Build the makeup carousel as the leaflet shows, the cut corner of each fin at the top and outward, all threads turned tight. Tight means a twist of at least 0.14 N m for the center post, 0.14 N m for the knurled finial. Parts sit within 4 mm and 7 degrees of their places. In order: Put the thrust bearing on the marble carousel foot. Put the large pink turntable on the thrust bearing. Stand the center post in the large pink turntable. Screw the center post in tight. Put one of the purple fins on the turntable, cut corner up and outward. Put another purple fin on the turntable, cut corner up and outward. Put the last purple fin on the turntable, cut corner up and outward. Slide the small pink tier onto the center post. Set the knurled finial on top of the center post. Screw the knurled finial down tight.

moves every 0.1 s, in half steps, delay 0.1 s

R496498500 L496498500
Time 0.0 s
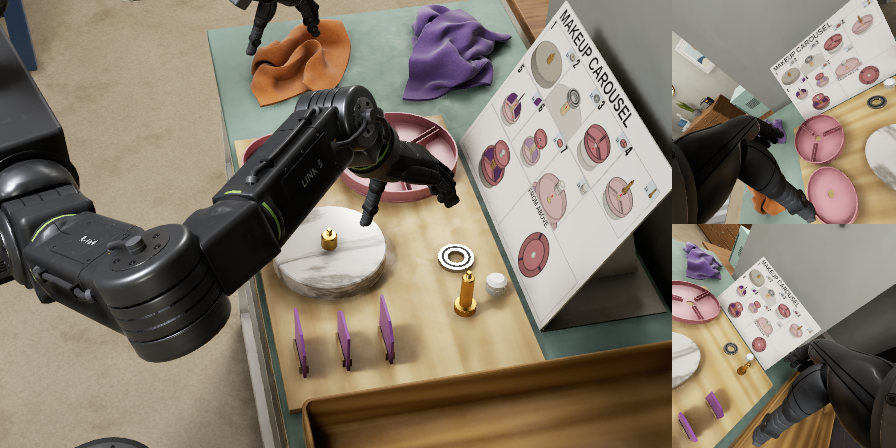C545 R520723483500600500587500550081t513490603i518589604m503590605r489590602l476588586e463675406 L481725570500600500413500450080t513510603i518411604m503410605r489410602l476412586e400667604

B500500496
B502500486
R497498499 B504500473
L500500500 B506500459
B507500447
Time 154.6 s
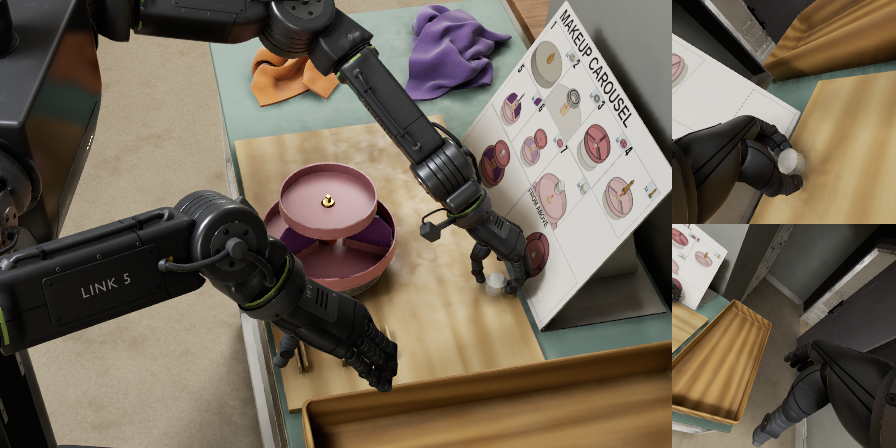C545 R500706411500600500600500493081t513490603i518589604m503590605r489590602l476588586e409658378 L558793518500600500405500533028t513481605i520440605m505442606r492466556l482468550e484712567

Lt500499500i500503500m500506500
Lt500495499m500502499
Lt501489497i499504499m500504498r500500498l500499499
Lt501483495i499506498m500506496l501500498
Lt501483495i499507498r500500497
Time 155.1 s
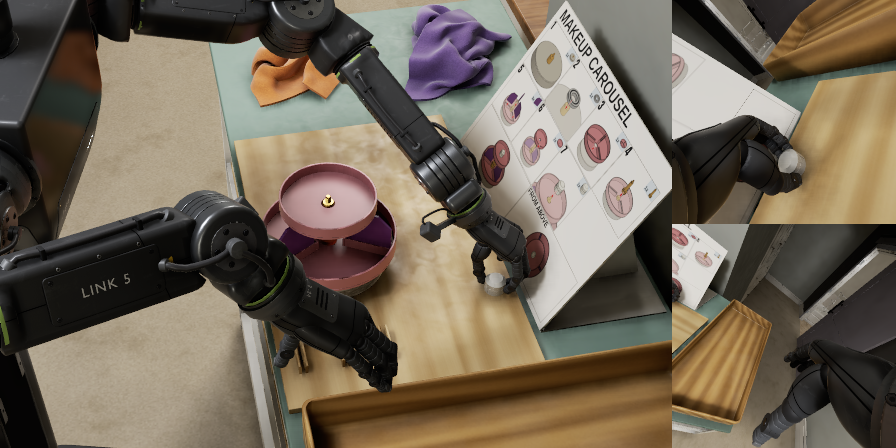C545 R500706411500600500600500493081t513490603i518589604m503590605r489590602l476588586e409658378 L558793518500600500405500533023t513479604i520442605m505444606r492466554l482467549e484712567

L498496501i499509498m500508497l501500498
L496478500500498500500t501485496r500500498l500500498
L492454503500496500500r500500498l500500498
L480432506500488500500m499509497r500500498l500500498
L462422510500478500500e497448544
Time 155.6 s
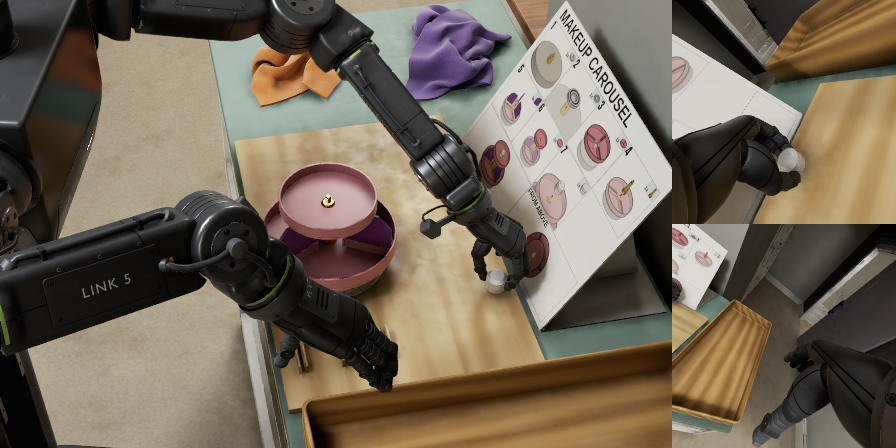C545 R500706411500600500600500493081t513490603i518589604m503590605r489590602l476588586e409658377 L558788518500600500405500531022t513478604i520442606m506444605r492466552l483467546e485708570

L439418515498462501500r500500498l500499498e489444557
L419420521498448501500e486450556
L404422524500438500500m500508497r499500498e485454547
L400424526500436500500e485458540
Re503496501 L399424524501434502500e491448523
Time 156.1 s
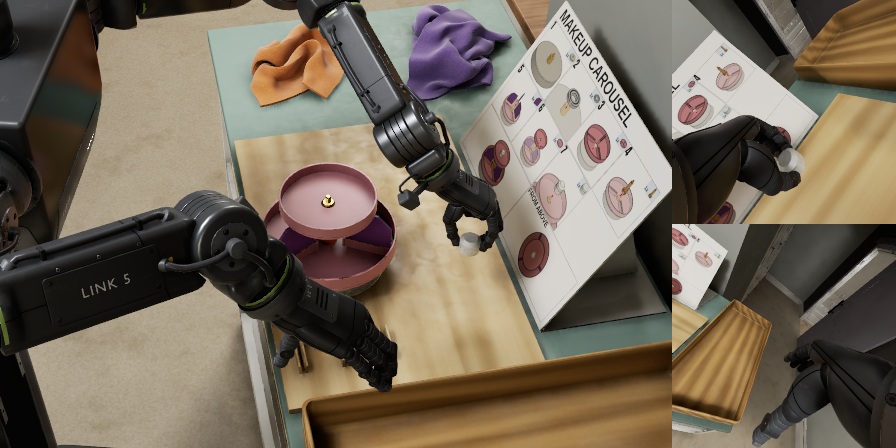C545 R500705411500600500600500493081t513490603i518589604m503590605r489590602l476588586e409657378 L543771521501600499400501498022t513478604i520442606m505445605r492466549l482466544e481697582

L397428525501434502500r500499499l500499499e496432505
L393434526502432503500e500410486
L389446526502428503500e502382458
L382458528502424503500e499364435
L381470533502422503500r500499499e493368419
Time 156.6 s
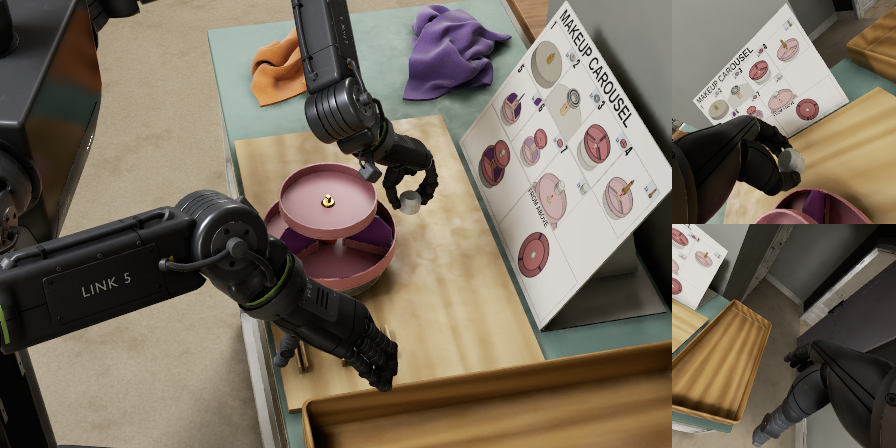C545 R500706411499600500600500493081t513490603i518589604m503590605r489590602l476588586e409658378 L518757526501600498417500445022t513478604i520442606m505445605r492465548l482465543e481677579

L382482535503422505500e489392419
L390494532503426505500e489418424
L418514524502444503500e495452429
L450530518504466502500e503478438
L478528510502484503500e505494456
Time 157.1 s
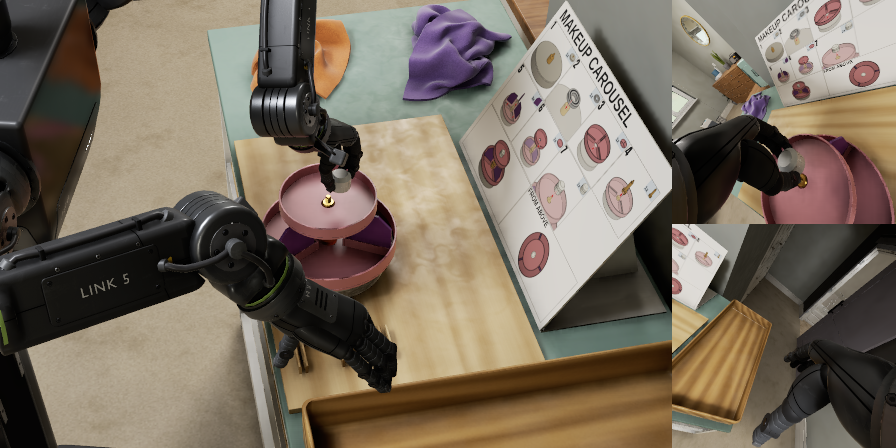C545 R500706411500600500600500493081t513490603i518589604m503590605r489590602l476588586e409658378 L498756532501600499449500414022t513478604i520442606m505445605r492465547l482465543e479660564

Le503500479
hold
hold
hold
L496506500501504497500
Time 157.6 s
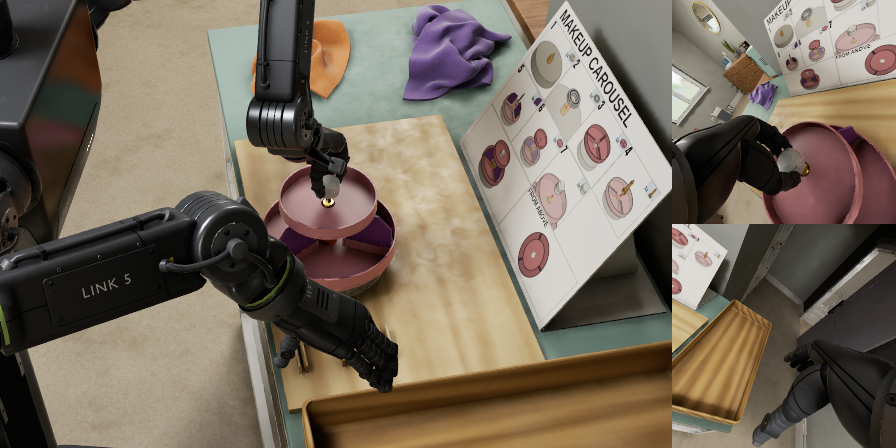C545 R500706411500600500600500493081t513490603i518589604m503590605r489590602l476588586e409658378 L497759532500600500453500412022t513478604i520442606m505445605r492465547l482465543e479660561

L494510499501508494500e503500475
L496514500501514494500e502496477
L496512500501520497500
L497510502502522499500
L497510502500522500500
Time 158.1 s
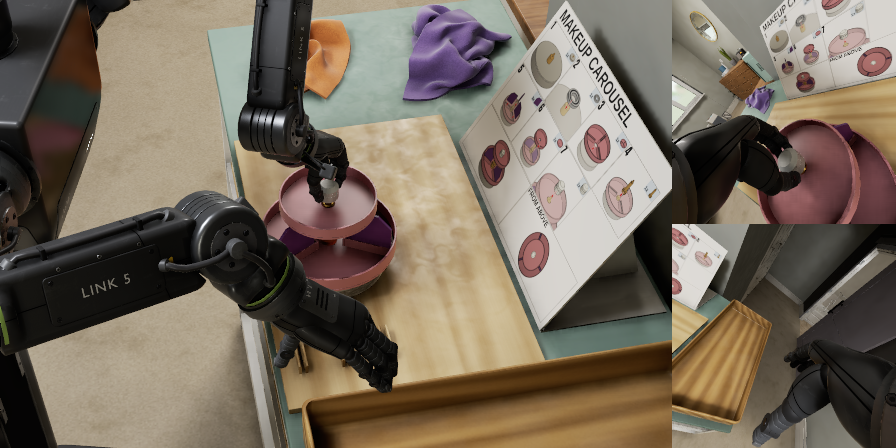C545 R500706411500600500600500493081t513490603i518589604m503590605r489590602l476588586e409658378 L496761532502600501445502416022t513478604i520442606m505445605r492465547l482465543e480660558

hold
L497504502500508500500
hold
hold
hold
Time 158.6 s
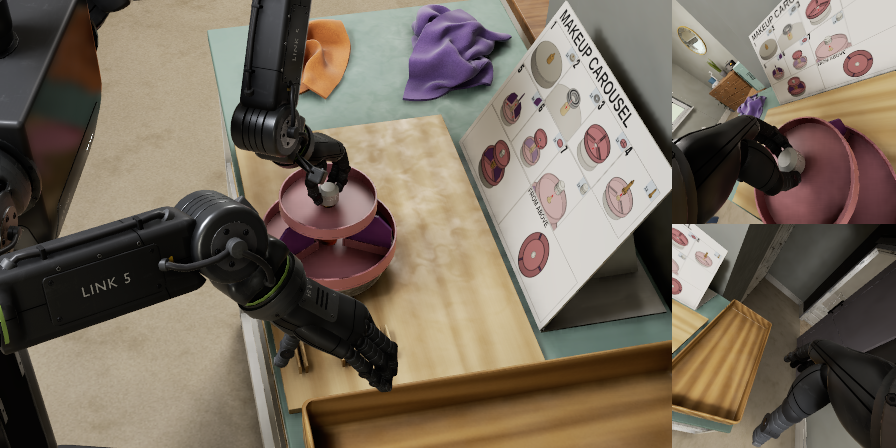C545 R500706411500600500600500493081t513490603i518589604m503590605r489590602l476588586e409658378 L496762532502600501438502421022t513478604i520442606m505445605r492465547l482465543e480660558

L497500502498512504500
L497500502499528506500
L497500502499562506500e492500550
L497500502499596503500e488522600
L497500502498618501500e476544648
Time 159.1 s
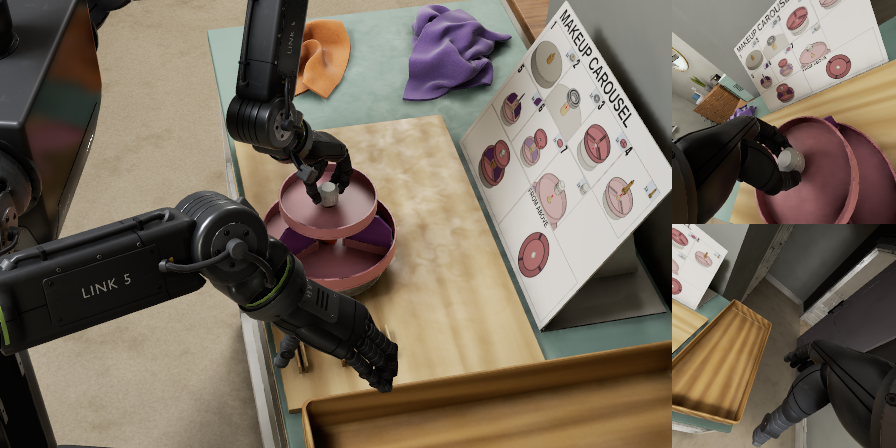C545 R500706411500600500600500493081t513490603i518589604m503590605r489590602l476588586e409658378 L496762532499600501417500444022t513478604i520441606m505445605r492465547l482465543e479660566

L497500502497626499500i499510497r500499500e457562674
L496500500497628499500e435570677
L494500502497630499500e416570665
L493500500497630499500e414560633
L491500501497628499500e425546595
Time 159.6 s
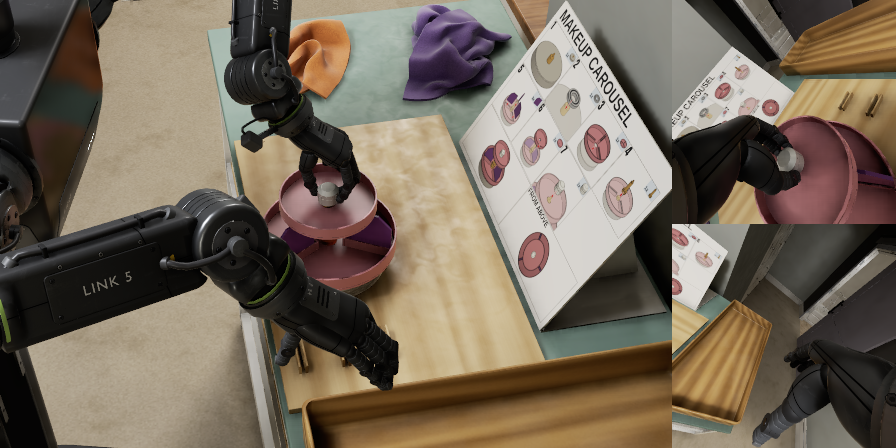C545 R500706411500600500600500493081t513490603i518589604m503590605r489590602l476588586e409658378 L497762532499600501407498536022t513477604i521441605m504444606r492464547l482465543e466673600

L493500500497612499500e447530562
L493498500497594499500t501488497i498512497e472518530
L493498500497578499500e489508512
L494498502497572499500e502504499
L494500502497570499500e502526506
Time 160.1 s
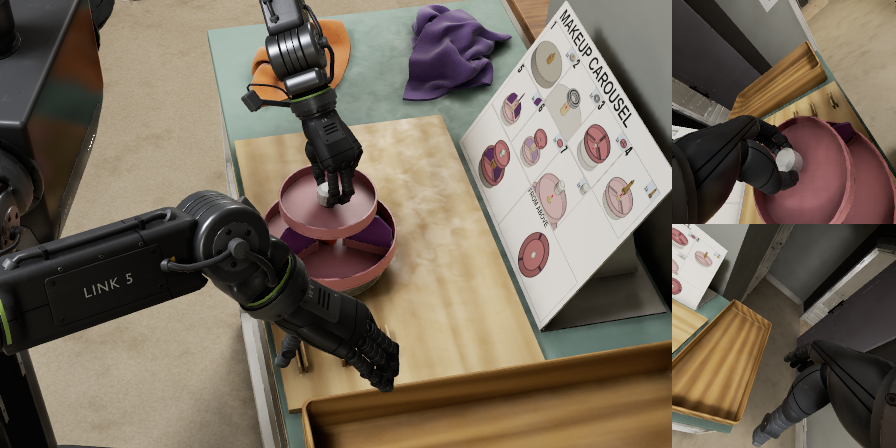C545 R500706411499600500600501493081t513490603i518589604m503590605r489590602l476588586e409658377 L497762532499600501453498588022t511477604i520441605m504442606r492464547l482465543e459677608

L494500502497570499500t504488497e500554514
L493498500498570501500e503574512
L492498503498584501500
L492500503498604501500
L492498503498622501500
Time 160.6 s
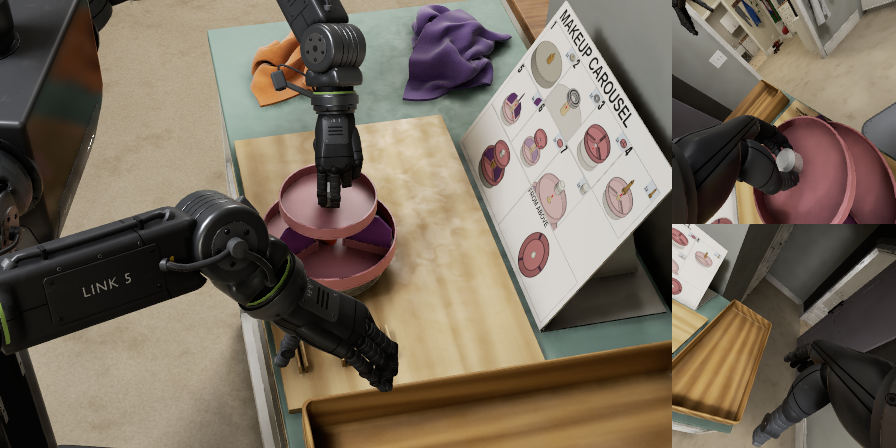C545 R500706411500600500600500493081t513490603i518589604m503590605r489590602l476588586e409658378 L497762532501600501520499598022t511477604i520442605m504443606r492464547l482465543e461689609

L492498503497628502500t505486496e568524435
L490498504498630504500e572506423
L490498504499630503500e573490411
L490498504501630502500i498508498e572470397
L493498504500630500500e564446388
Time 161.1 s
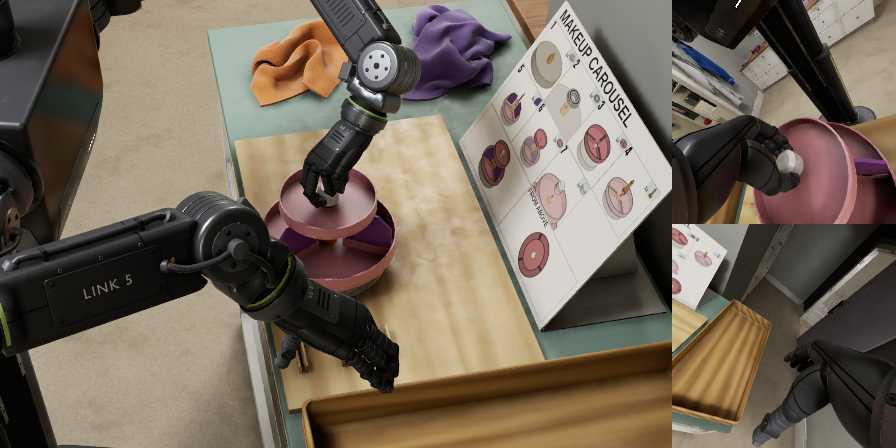C545 R500706410500600500600500493081t513490603i518589604m503590605r489590602l476588586e409658378 L497763532500600500588500548022t511480605i520444605m504445605r492464547l482465543e475689593

L494498506501600502500e546446404
Lm501505498e525462439
L495498508503520501500
hold
L495498508500502500500
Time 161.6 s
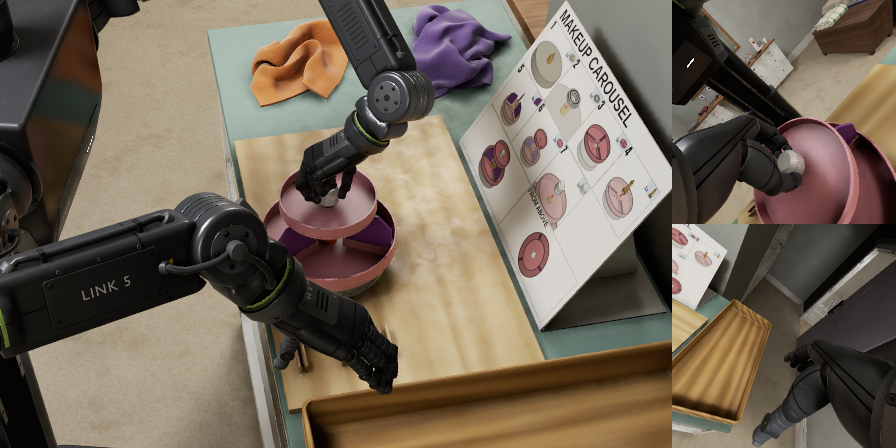C545 R500706410500600500600500493081t513490603i518589604m503590605r489590602l476588586e409658378 L497762531500600500600500506023t513480605i519444605m505446605r492464547l482465543e481682581

hold
hold
Lt502484496i500506498
Lt501493498i500503499m500502499
Lt500501500i500499500m500499500
Lm500499500
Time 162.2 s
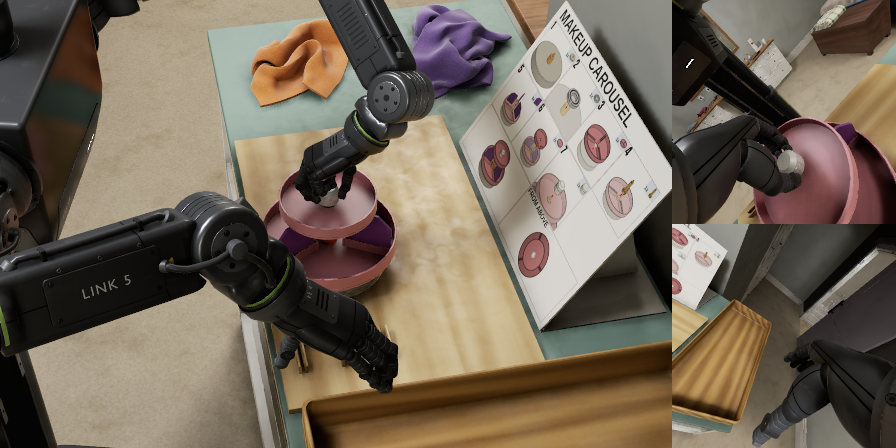C545 R500706410500600500600500493081t513490603i518589604m503590605r489590602l476588586e409658378 L497762531500600500600500505024t512481605i520444605m505446605r492464547l482465543e481682581

Lt501501500i499498500m500498500
L499500503500492500500t501501500i500497500m500498500
L500500500500452500500t501503500i500495500m500496500
L498500501500408500500t501505500i500493501m500491500r500502502l500500502
L497500502500378500500t500503500i501495501r500501503l500501502e450526593
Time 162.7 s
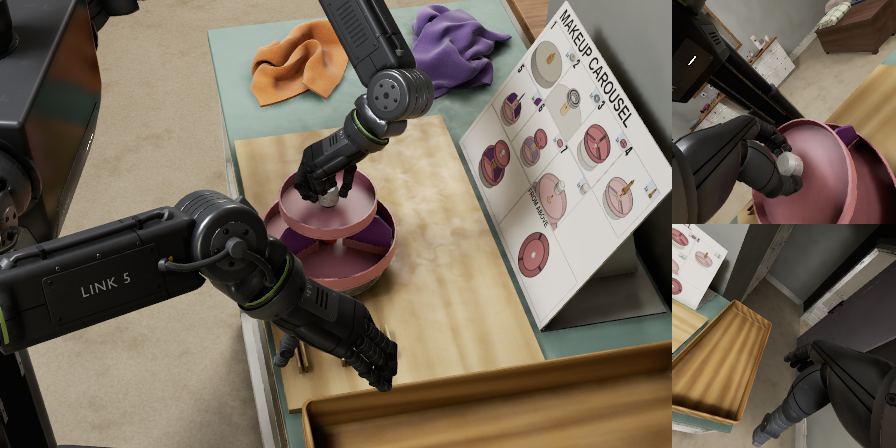C545 R500706411500600500600500493081t513490603i518589604m503590605r489590602l476588586e409658378 L497763532500600500596500529034t512486605i519438605m505440605r492464548l482465543e479683585

L498498504500366500500i501497500r500502506l500502505e434544609
L498498504498362501500l500501503
L499498503497360499500r500500503e420522594
L499498503497362499500i500499500r500500502l500500501e422510578
L498498501499366498500r500500502l500500501e428512565
